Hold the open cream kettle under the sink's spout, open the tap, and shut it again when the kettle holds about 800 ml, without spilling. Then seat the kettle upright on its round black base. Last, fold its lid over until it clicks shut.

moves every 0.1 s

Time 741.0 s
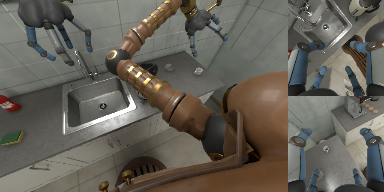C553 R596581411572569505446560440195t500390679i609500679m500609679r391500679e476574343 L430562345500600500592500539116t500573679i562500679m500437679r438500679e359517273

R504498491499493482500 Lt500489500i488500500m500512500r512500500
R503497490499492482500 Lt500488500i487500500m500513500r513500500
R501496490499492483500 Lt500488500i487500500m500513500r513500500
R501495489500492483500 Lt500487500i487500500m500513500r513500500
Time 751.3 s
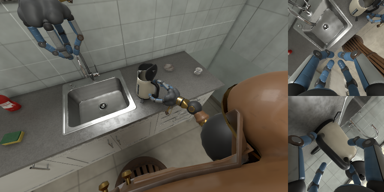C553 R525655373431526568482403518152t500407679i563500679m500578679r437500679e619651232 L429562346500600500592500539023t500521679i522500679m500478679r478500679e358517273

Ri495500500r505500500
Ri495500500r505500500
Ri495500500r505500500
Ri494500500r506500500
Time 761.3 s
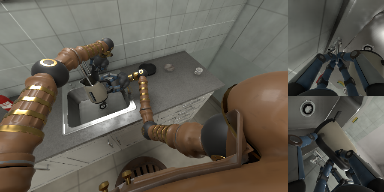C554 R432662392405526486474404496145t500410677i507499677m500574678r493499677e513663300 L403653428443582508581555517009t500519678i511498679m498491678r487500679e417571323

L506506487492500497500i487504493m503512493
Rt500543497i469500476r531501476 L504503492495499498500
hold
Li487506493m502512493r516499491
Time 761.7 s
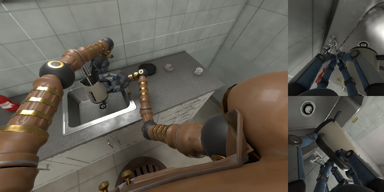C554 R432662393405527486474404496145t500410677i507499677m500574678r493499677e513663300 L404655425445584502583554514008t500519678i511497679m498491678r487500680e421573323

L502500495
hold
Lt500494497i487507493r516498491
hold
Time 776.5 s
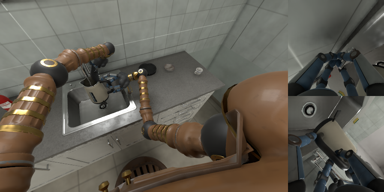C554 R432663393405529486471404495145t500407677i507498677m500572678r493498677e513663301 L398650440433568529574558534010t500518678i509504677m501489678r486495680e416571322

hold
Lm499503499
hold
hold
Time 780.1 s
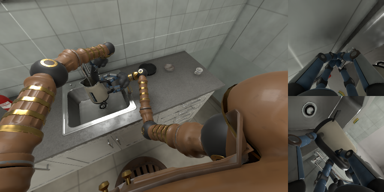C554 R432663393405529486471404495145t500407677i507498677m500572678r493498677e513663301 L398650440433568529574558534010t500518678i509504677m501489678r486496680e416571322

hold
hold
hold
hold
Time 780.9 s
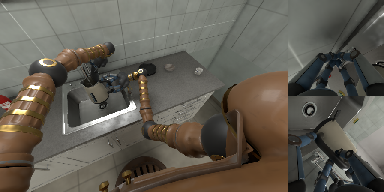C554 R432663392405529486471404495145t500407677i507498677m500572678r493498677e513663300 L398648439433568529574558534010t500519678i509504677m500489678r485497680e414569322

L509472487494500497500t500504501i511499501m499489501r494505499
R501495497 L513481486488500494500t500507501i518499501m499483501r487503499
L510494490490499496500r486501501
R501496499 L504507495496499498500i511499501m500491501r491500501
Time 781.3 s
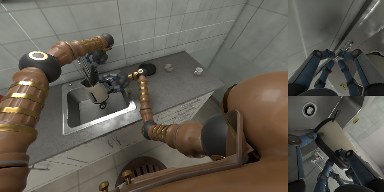C554 R432663392405529486471404495145t500407677i507498677m500572678r493498677e513663301 L402641435437575521577557527029t500524679i522503678m499476678r477501678e414564322

L500518497i504499501
L499521498r499499500
L501516498i500499500m500501500r500499500
L502507497
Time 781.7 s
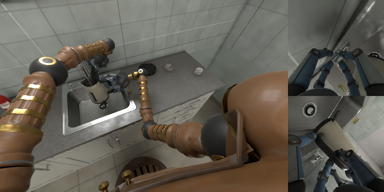C554 R432663393405529486471404495145t500407677i507498677m500572678r493498677e513663300 L402649435438576520578557527033t500526679i527502679m500473679r473501679e417569322

R501494497 L502500497
Li500499500
R500495498 Lr501499500
hold
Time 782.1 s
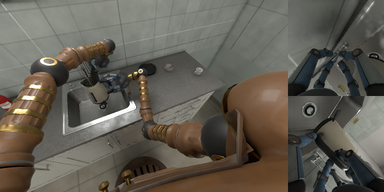C554 R432663392405529486471404495145t500407677i507498677m500572678r493498677e513663300 L402650435437575520578557527032t500526679i526501679m500474679r473501679e417569322

hold
hold
hold
L501497496
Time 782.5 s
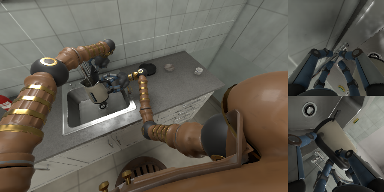C554 R432663392405529486471404495145t500407677i507498677m500572678r493498677e513663300 L402650435438575520578557527032t500526679i526500679m500474679r474500679e417569322

hold
hold
hold
hold
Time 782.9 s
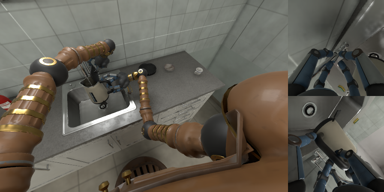C554 R432663392405529486471404495145t500407677i507498677m500572678r493498677e513663300 L402650435438575520578557527032t500526679i526500679m500474679r474500679e417569322

hold
Lt500495500i496500500m500504500r505500500
Lm500505500
Lt500495500i495500500m500505500r506500500
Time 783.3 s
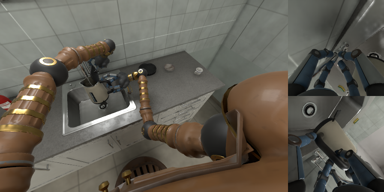C554 R432663392405529486471404495145t500407677i507498677m500572678r493498677e513663300 L402650435438575520578557527026t500522679i524500679m500476679r477500679e417569322

Lt500495500i495500500m500505500r506500500
Lt500495500i495500500m500505500r506500500
Lt500495500i495500500m500505500r506500500
Lt500494500i495500500m500506500r506500499
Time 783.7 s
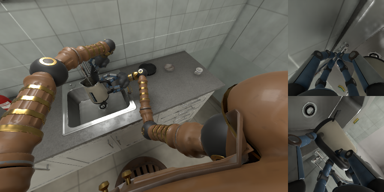C554 R432663392405529486471404495145t500407677i507498677m500572678r493498677e513663300 L402650435438575520578557527016t500516679i519500679m500481679r483500680e417569322

Lt500494500i495500500m500501499r506500499
Lt500498500i495500500r506500500
Lt500500499i494500500r501500499
Li497500500
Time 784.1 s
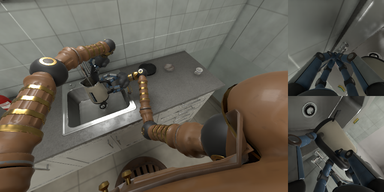C554 R432663392405529486471404495145t500407677i507498677m500572678r493498677e513663300 L402650435438575520578557527014t500514680i514500680m499481679r486499681e417569322

Lt500491496i491500495m501511495r511501494
Lt500485493i484499489m501519491r520500489
Lt500484492i481499487m501520489r522500487
R501495498 L500497498501500501500t500486492
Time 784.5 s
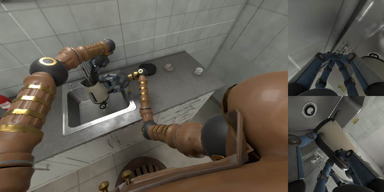C554 R432663392405529486471404495145t500407677i507498677m500572678r493498677e513663300 L402650435438576520578557527009t500511679i513500679m500482679r488499679e417569322

L499497501503500502500m500520488
L497496504504500502500t500485491i480500486m500522486r523501485
L496496506506500502500t500484490i477500484m500525484r525501483
L496497507507500503500t500482489i474499483m500527483r527501482
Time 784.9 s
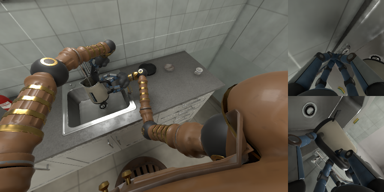C554 R432663392405529486471404495145t500407677i507498677m500572678r493498677e513663300 L401650437436573524577557530009t500511679i513501679m500482679r488498679e417570322

L496497507506500504500i474499482m499528482r527502482
L496497506506501503500i474498482r526503483
L496497505505501503500t500484490
L495498505t500483489i475499483m501527482r528503482
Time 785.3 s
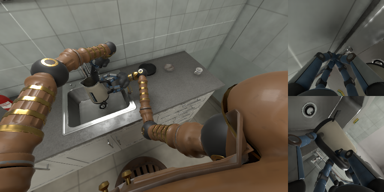C553 R432663393405529486471404495145t500407677i507498677m500572678r493498677e512663301 L401650439434570528575557533008t500510678i513501678m498482679r487497679e417570323

hold
hold
R500496499
hold
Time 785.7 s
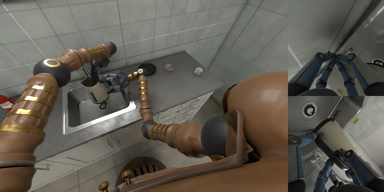C553 R432663393405529486471404495145t500407677i507498677m500572678r493498677e512663302 L401650440434570528575558533007t500509678i512501678m497482679r487497679e418571324

L495497504t500490494i485499491m502517490r518502490
L496497503502501501500t500498499i497500499m500503499r503500499
L496497501501501500500t500501500i501500500m500499500r499500500
L497498500500501500500t500502500i502500500m501499500r499500500
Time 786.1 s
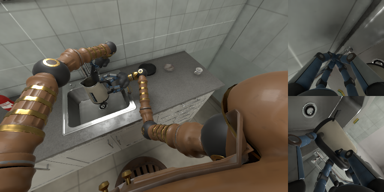C554 R432663393405529486471404495145t500407677i507498677m500572678r493498677e512663301 L401649439434570528575557533010t500510678i513501679m496481680r484497680e417570323

R500495499 L497499498499500500500t500502499i502501499m502498499r500500499
L499499496t500502499i503501499m501498499r501501498
L500494496500501500500t500509500i507500500m501493499r495502498
L501486496t500517501i512499501m502489500r489504498
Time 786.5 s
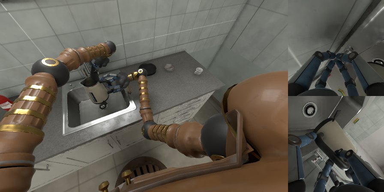C554 R432663392405529486471404495145t500407677i507498677m500572678r493498677e513663300 L400649439434571527575558532017t500515678i516501678m497478679r481496679e417570322

L502477494t500518501i513499501m502489500r485504498
L504470494t500510501m502494500r490502500
L506464493500501499500m501499500r496501501
L511459489500502498500t500499500e488478495
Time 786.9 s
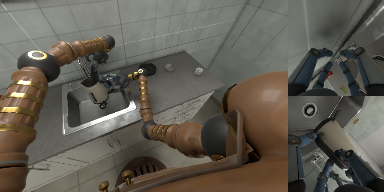C554 R432663392405529486471404495145t500407677i507498677m500572678r493498677e513663300 L402637437435571528576557531042t500531679i529500679m500469679r469500678e412561321

L516455484500503497500e484474493
L518453482500503497500e486473492
L519452480499503497500
L520452479499504496500
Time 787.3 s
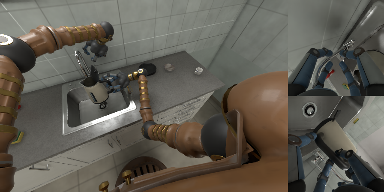C554 R432662393405529486471404495145t500407677i507498677m500572678r493498677e513663301 L409617430440573532580554527040t500530679i529500679m500470679r470500679e403546316

R501495498 L520453477499506496500
L519455473500507495500
L519458469500508493500
L519462464499510492500
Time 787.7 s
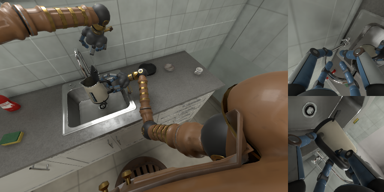C554 R432662392405529486471404495145t500407677i507498677m500572678r493498677e513663301 L418598420449577539586548518040t500530679i529500679m500470679r470500679e393531308

R502495497499499506500 L519466460499512491500e463492475
R507495494499498506500 L519469458499514490500e458503473
R511494491499497506500 L517473456499514489500e460501470
R516494488498495506500e501499502 L517474454500514489500e462498468
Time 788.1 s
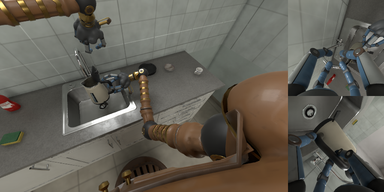C554 R434662391406530484471404495145t500407677i507498677m500572678r493498677e514663301 L426587405466582546593537501040t500530679i529500679m500470679r470500679e375526294

R520492486498494506500 L517478452500515489500
R523488485499494506500 L515488450499516489500
R523486484499494506500 L511499449499515489500
R520483484499494506500e510503503 L507510449499514489500
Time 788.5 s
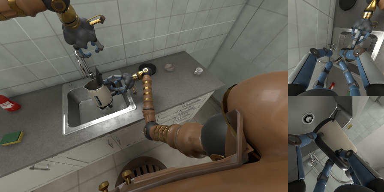C554 R444660385408530476471405493145t500407677i507498677m500572678r493498677e516665300 L433580382493585552595521477040t500530679i529500679m500470679r470500679e358528278

R517481485498495506500e513504503 L504518452499513490500
R513479488498496506500e513503503 L503521457499512491500
R511481490e511502503 L503518464499510493500
R509484492498498507500e509502502 L503514473499507495500
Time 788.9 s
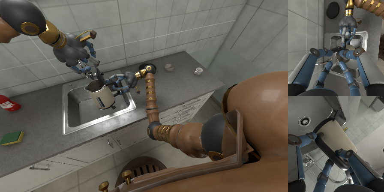C553 R449653379409531471470405491145t500407677i507498677m500572678r493498677e522666301 L434589363513585551592510461040t500530679i529500679m500470679r470500679e344541264

R507488494498498507500e506501501 L503509483499504496500
R504492497 L503503492
R502495499 L502500497
hold
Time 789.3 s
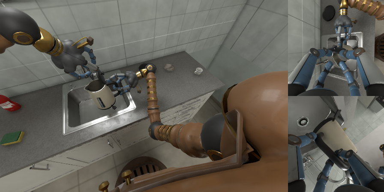C553 R450651378410531470471405491145t500407677i507498677m500572678r493498677e523666302 L435591359517585550590506458040t500530679i529500679m500470679r470500679e341545260

hold
hold
hold
L503499499
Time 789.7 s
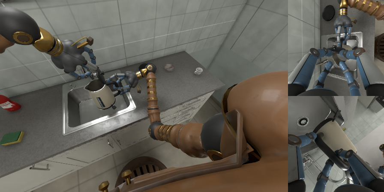C554 R450651378410530470471405491145t500407677i507498677m500572678r493498677e523666302 L435591359518585550590506458040t500530679i529500679m500470679r470500679e341545260

hold
hold
L502499499
hold
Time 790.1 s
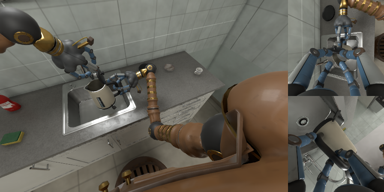C554 R450651378410530470471405491145t500407677i507498677m500572678r493498677e523666302 L435591359517585550590506458040t500530679i529500679m500470679r470500679e342545260

L502499499t500502500i502500500m500498500r498500500
L503505502t500506500i506500500m500494500r494500500
R501495499498499505500e503500502 L504512505501501500500
L503516508r496500500
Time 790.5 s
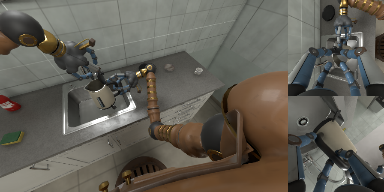C553 R450651378410531469470405491145t500407677i507498677m500572678r493498677e524666302 L435594361518585550590506457049t500534679i533500679m500466679r466500679e342547262

L502518509500500499500
L503518509
L503518508
L502517507
